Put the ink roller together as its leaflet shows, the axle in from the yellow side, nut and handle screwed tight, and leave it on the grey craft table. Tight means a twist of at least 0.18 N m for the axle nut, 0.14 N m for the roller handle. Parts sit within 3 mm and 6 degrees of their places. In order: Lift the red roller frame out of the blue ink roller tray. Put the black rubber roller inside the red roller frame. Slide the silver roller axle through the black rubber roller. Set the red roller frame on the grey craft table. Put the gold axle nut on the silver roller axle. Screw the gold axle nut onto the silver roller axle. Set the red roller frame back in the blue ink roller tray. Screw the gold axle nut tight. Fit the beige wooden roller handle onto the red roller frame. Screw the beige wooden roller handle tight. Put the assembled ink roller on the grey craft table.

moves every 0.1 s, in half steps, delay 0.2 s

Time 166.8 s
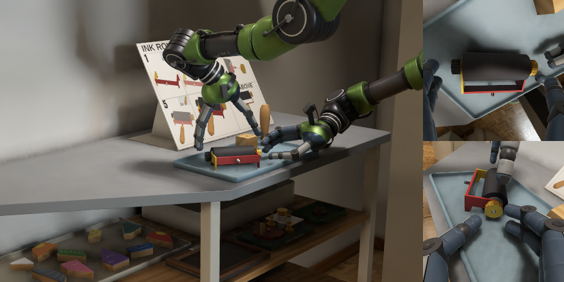C514 R537616659406529481472472592028t500477645i512521646m488522647e644545647 L510606654517599503596483523126t500575646i512426647m488427647e546531591

hold
R498500498 L502500498t500492500i500508500m500508500
R495500497 L502502498t500488500i500512500m500511500
R491502496 Lt500490499i500511499m500511499
R491502496502500502500 L502502500502500500500t500491499i500510499m500510499
R491502496 L502500500t500490500i500511500m500511500
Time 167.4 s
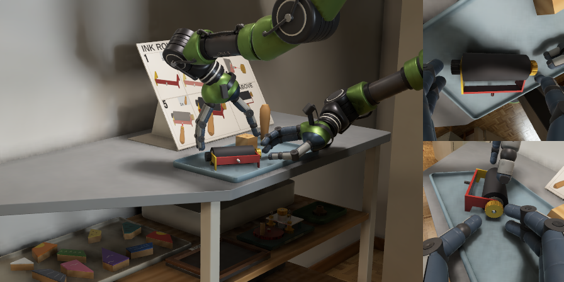C514 R536616659406529480472472592028t500477645i512521646m488522647e643545648 L511607654517599503596483523113t500566646i512436647m488436647e546531591

R493502497 L502502498t500494500i500501500m500501500
R493502497 Lt500493501i500506501m500505501
R493502497 L502502498t500498500i500503500m500503500
R493500497 Lt500497500
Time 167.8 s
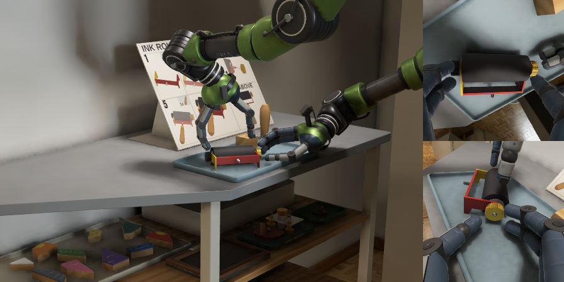C514 R535617659406529481472471592028t500477645i512521646m488522647e641544648 L511607654517598504596482523095t500556646i512444647m488444647e546531591

R493500497 L502502500t500500499i500499500m500499500
R493500497 Lt500490500i500507500m500507500
R495502497 L502502500t500499500i500502500m500502500
R495502497 Lt500493500i500507500m500506500
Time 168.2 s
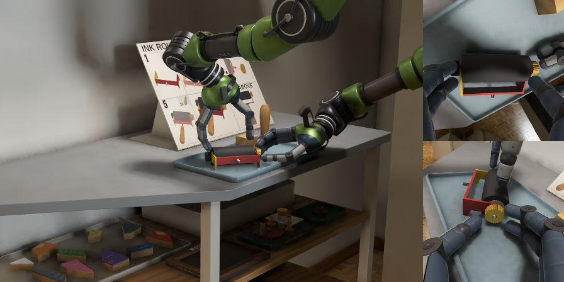C514 R533617658406529481472471592028t500477645i512521646m488522647e640544649 L511608654517598504596482523089t500553646i512447647m488447647e545531591

R495500497 L502502498t500503500i500498500m500498500
R495500497 Li500498500
R495500497 L502502498
R495502497
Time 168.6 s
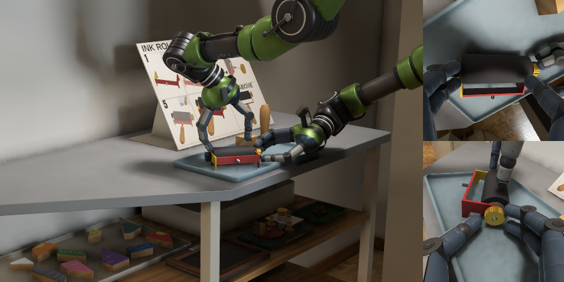C514 R532617658406529481472472592028t500477645i512521646m488522647e639544649 L511608654517598504596483523081t500549646i512451647m488451647e545531591

R495502497 L502500500
L502500500
hold
Rt500499500
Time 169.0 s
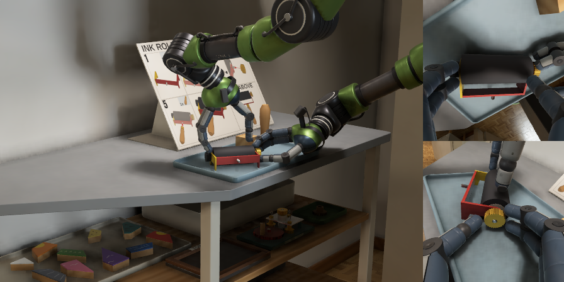C514 R531617658406529480472472592027t500477645i512521646m488522647e638544650 L511609654517598504596482523085t500551646i512449647m488449647e545531591

Rt500498501
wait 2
R498500498496502501500
R498500498494502499500
R498498498494502501500t500499500
hold
